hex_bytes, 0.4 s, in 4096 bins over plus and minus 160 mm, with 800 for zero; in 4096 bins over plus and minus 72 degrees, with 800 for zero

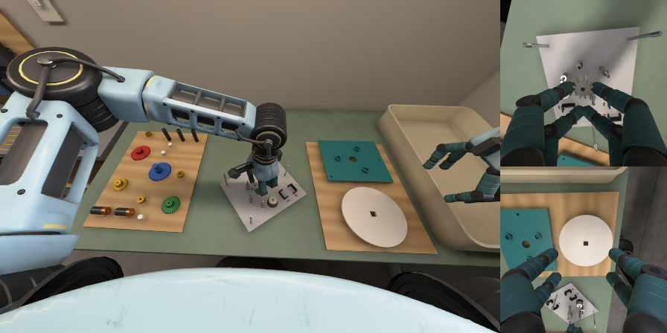R 424 313 170, 0 100 0, -4 0 -100, 64, tips 19 -40 131, 19 40 131, -19 40 131, -19 -40 131. L 30 441 232, -2 100 0, -46 -1 89, 20, tips 18 17 130, 19 -19 131, -19 -5 131, -19 5 131. Base. Camera 1351, 0 84 55, 100 0 0

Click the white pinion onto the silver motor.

8008008008008008006C980080080080080080080080080080080080065B6999828047FC8D4F49800800800800800800800800800800800800800800800
